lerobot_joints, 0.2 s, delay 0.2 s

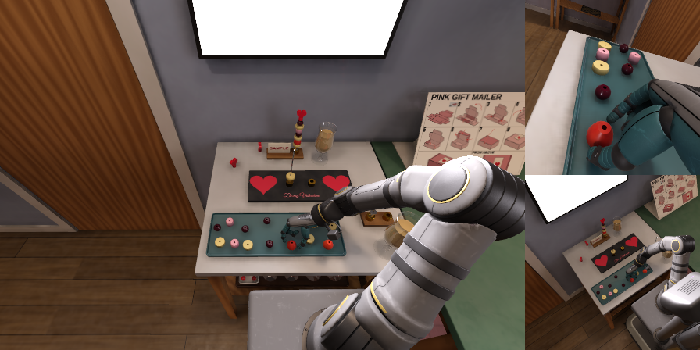R joints 49 36 37 128 32 42 -98, 324 64 22, -38 19 -91, 44 90 0, 21, tips 12 16 105, 13 62 105, 5 37 62. Torso joints 547. Base. Head -1 50. Camera 17 157 696, 65 -1 -76, -1 -100 0
{"j1.pos": 49.3, "j2.pos": 35.8, "j3.pos": 37.0, "j4.pos": 128.3, "j5.pos": 31.6, "j6.pos": 41.7, "j7.pos": -98.1, "grip.pos": 26, "thumb_x.pos": 12.4, "thumb_y.pos": 15.7, "thumb_z.pos": 104.5, "index_x.pos": 12.6, "index_y.pos": 62.5, "index_z.pos": 105.4, "middle_x.pos": 5.4, "middle_y.pos": 36.5, "middle_z.pos": 61.9, "t1.pos": 547.3, "forward.pos": 0.0, "left.pos": 0.0, "turn_left.pos": 0.0, "pan.pos": -0.7, "tilt.pos": 49.6}

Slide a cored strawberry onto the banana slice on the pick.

{"j1.pos": 49.3, "j2.pos": 36.4, "j3.pos": 36.9, "j4.pos": 128.7, "j5.pos": 31.6, "j6.pos": 40.7, "j7.pos": -98.6, "grip.pos": 17, "thumb_x.pos": 12.5, "thumb_y.pos": 22.3, "thumb_z.pos": 104.6, "index_x.pos": 12.7, "index_y.pos": 56.3, "index_z.pos": 105.2, "middle_x.pos": 5.4, "middle_y.pos": 36.6, "middle_z.pos": 62.0, "t1.pos": 547.3, "forward.pos": -0.1, "left.pos": -0.1, "turn_left.pos": 0.0, "pan.pos": -0.7, "tilt.pos": 49.6}
